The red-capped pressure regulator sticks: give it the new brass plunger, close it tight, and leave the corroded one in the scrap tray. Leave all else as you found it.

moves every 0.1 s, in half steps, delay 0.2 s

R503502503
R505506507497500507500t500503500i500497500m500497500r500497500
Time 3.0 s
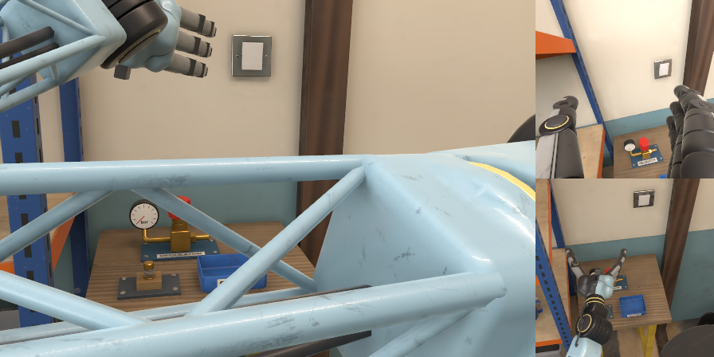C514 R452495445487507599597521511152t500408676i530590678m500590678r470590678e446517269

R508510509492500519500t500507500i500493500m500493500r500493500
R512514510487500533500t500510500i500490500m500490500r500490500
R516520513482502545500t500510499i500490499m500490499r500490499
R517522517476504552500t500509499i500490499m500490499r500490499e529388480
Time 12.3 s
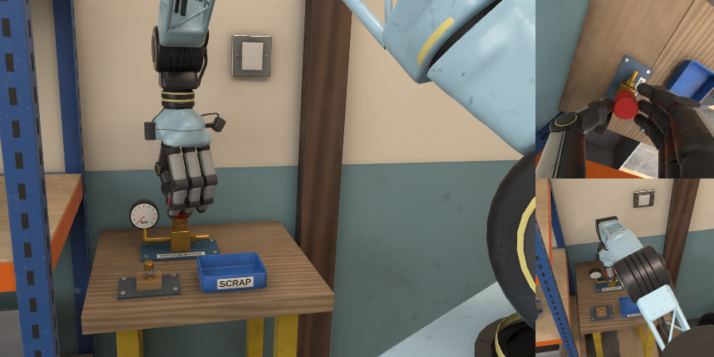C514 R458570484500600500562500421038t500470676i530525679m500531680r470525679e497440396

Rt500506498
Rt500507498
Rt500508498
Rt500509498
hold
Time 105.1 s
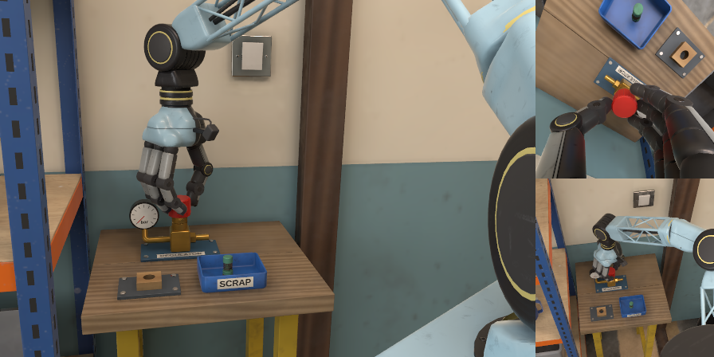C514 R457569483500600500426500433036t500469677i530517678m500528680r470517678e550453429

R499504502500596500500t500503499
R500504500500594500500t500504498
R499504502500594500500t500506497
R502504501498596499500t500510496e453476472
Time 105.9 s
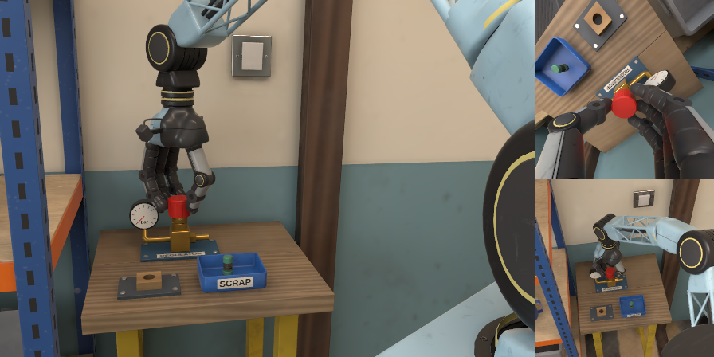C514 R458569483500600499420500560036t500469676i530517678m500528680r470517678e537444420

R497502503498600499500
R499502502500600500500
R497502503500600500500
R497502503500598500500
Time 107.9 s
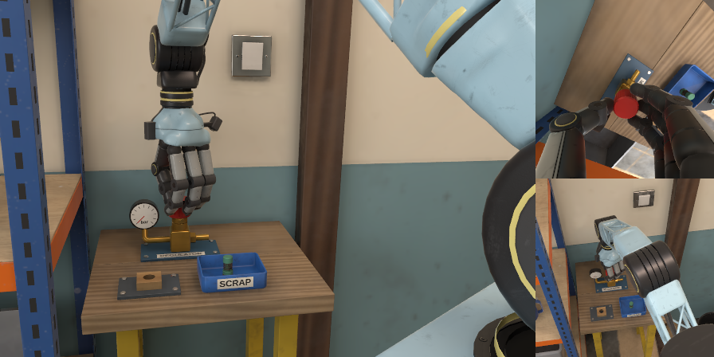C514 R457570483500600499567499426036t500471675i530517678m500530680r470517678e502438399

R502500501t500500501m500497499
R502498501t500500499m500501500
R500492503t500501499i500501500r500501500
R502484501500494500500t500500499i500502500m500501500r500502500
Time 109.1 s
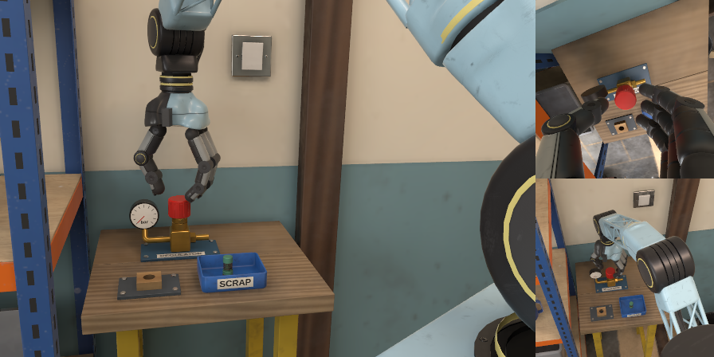C514 R457563483500600500600500496056t500459675i530534678m500539678r470534678e511435401

R502502501499402502500t500501501
R500504503499402502500t500502501e524500512
R500504503499402502500t500502500
R502502501499402502500
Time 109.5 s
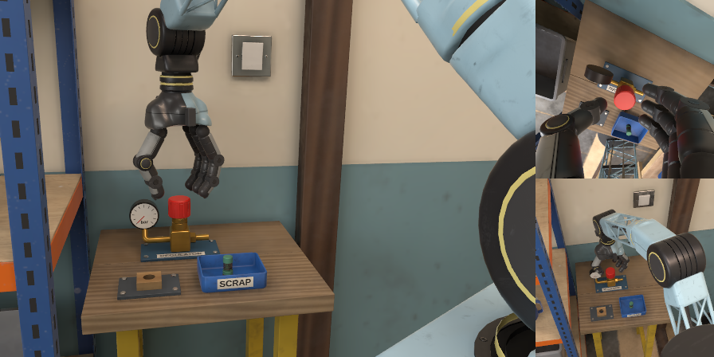C514 R457563483500600500578500563057t500458676i530538678m500539678r470538678e517435405

R502502501499402502500
R502502501499404502500e522502510
R502504504499404502500
R502504501499402502500
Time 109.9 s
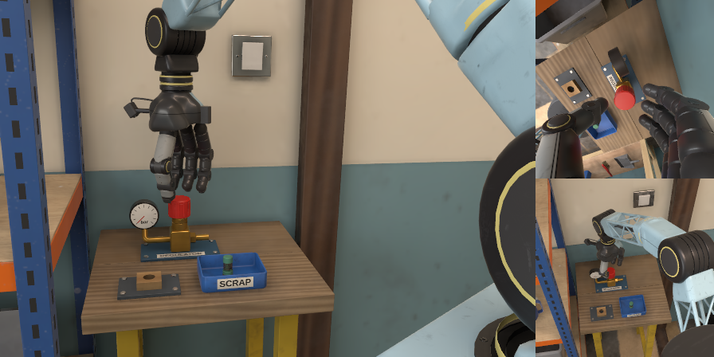C514 R457563483500600500518500598055t500460676i530538678m500538678r470538678e525436409

R502504501500402500500
R502502501500402500500e522508515
R500502503499402502500
R503504503499404502500
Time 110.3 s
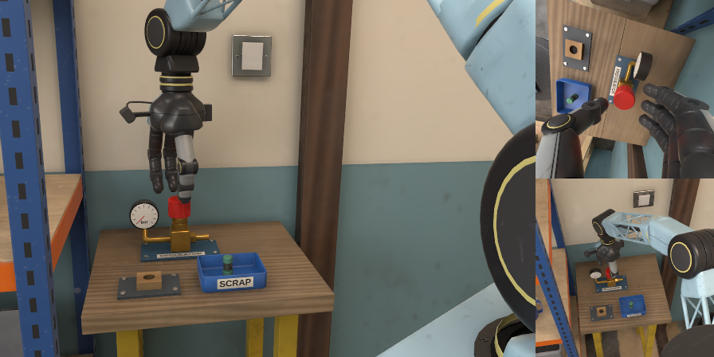C514 R457563483500600500450500587055t500460676i530538678m500538678r470538678e531438414

R502504501499404502500
R500502500500402500500
R500502503500402500500e517516517
R500504503499402502500
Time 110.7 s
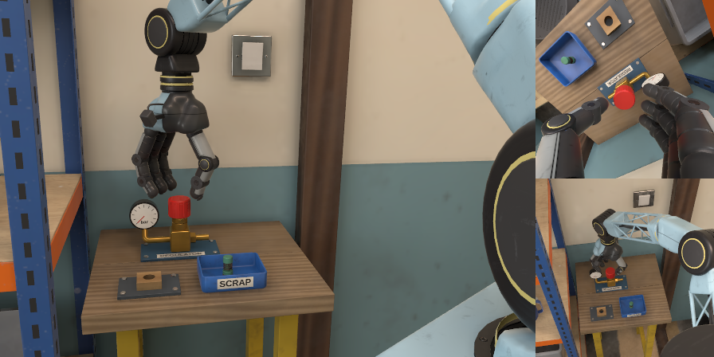C514 R457563483500600500406500534055t500460676i530538678m500538678r470538678e539442419

R502504504499404502500
R502504501500406500500
R500502500500408500500
R502502501499408502500e515520517
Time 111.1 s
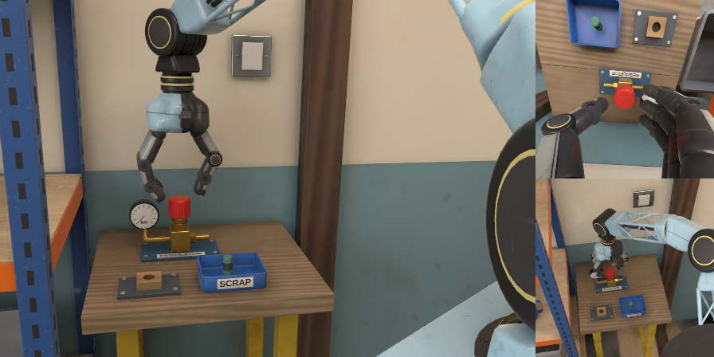C514 R457563483500600500406500465055t500460676i530538678m500538678r470538678e546446424

R502502504499406502500
R503504503500406500500
R499504502500406500500e507524516
R500504500500406500500
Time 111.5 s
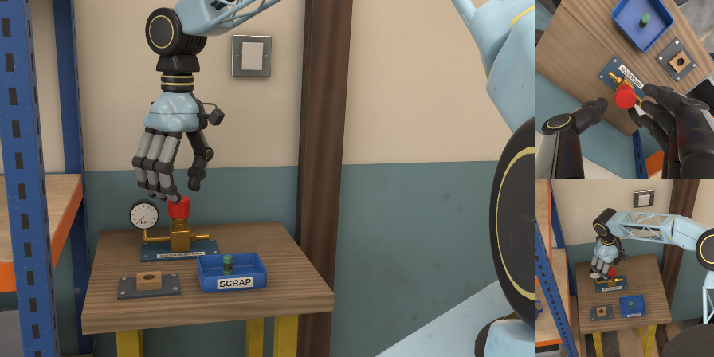C514 R457563483500600500456500410055t500460676i530538678m500538678r470538678e553453429

R502504504499406502500
R502502501499408502500
R500504503500408500500e504524514
R502504501500410500500
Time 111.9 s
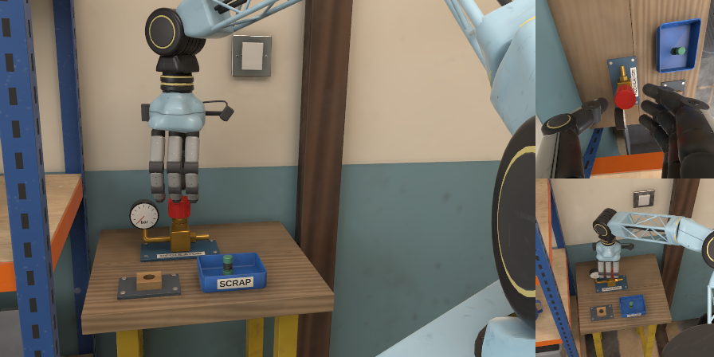C514 R457562483500600500522500402055t500460676i530538678m500538678r470538678e557459433

R502508501500412500500
R500514500500416500500e499528514
R500524503500432500500e496528515
R502532504499452502500
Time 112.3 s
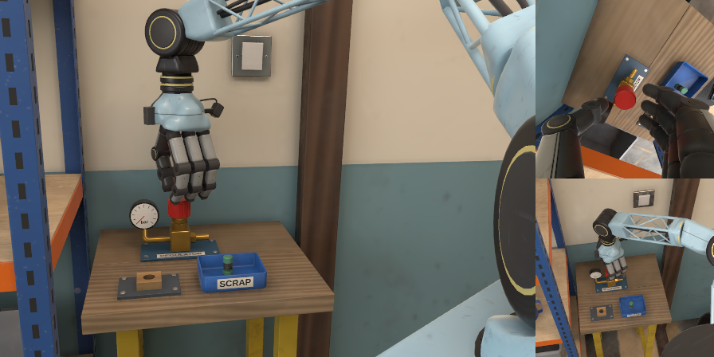C514 R457563483500600500571500429055t500460676i530538678m500538678r470538678e560464435

R500530503499474502500
R500524500
R502514501
R502508501
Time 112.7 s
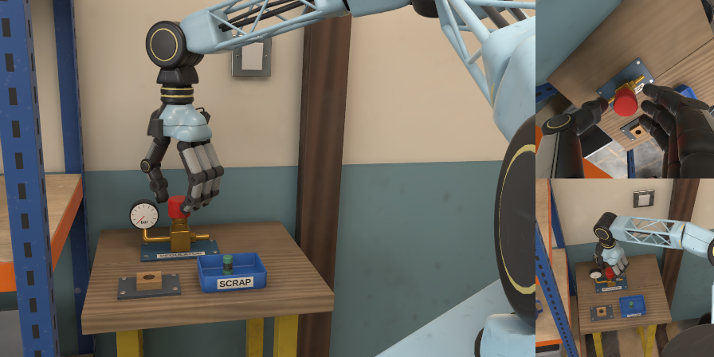C514 R457568483500600499589500454055t500460676i530538678m500538678r470538678e562470439

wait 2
Rt500501500i500498500m500499500r500499500
R502502501t500504500i500495500m500495500r500495500
Rt500508500i500492500m500492500r500492500
Rt500510500i500490500m500490500r500490500
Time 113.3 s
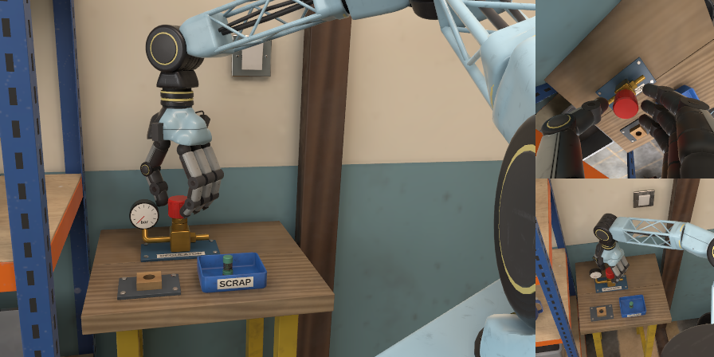C514 R457570483500600499589500454055t500460676i530537678m500538678r470538678e562471439

Rt500512500i500489500m500489500r500489500
Rt500512500i500488500m500497500r500489500
Rt500499500i500494499m500501499r500495500
Ri500495500r500495500
